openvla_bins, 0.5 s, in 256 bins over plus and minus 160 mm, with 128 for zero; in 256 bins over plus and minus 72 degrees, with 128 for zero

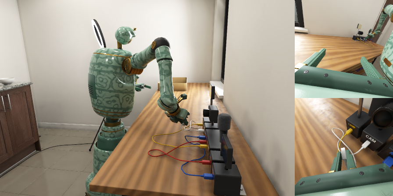R 196 130 1079, 50 55 67, 73 14 -67, 15. L -20 -86 1826, 68 23 -70, -74 18 -65, 110. Base. Camera 468, -3 -97 -24

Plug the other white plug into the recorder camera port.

120 145 64 129 164 136 0 128 128 128 128 128 128 255 128 128 128
